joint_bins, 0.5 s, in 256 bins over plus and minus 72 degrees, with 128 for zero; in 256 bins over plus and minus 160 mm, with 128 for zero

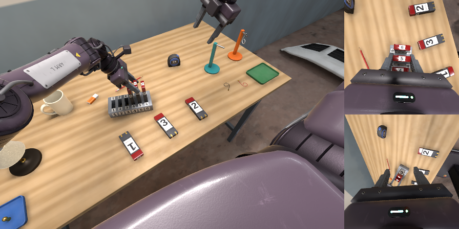R joints -23 122 26 89 -64 35 14, 545 -410 329, 31 22 -92, -92 -19 -35, 66. L joints 96 -15 -144 34 -9 61 85, 618 -146 133, -14 -48 -87, -96 28 0, 44. Torso joints 780. Camera 119 -39 629, 49 -28 -83, -50 -87 0

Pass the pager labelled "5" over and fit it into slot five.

128 128 128 128 128 128 128 153 124 127 127 125 128 128 127 80 128
